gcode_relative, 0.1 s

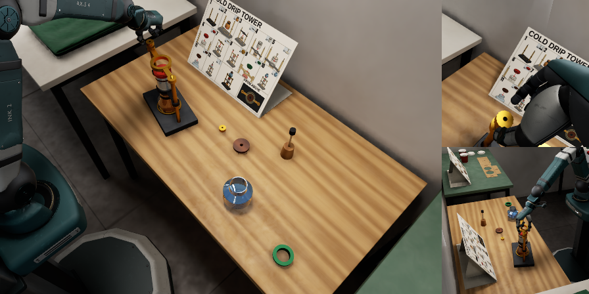R 617 264 278, 0 29 -96, 100 3 1, 25, tips 15 19 124, 15 75 126, 6 43 74. Base. Camera 155 -549 966, 39 41 -82, 72 -69 0

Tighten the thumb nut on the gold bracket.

G91 G1 X1.7 Y1.5 Z2.6 A-6.5 B-0.2 C8.3 S25.4
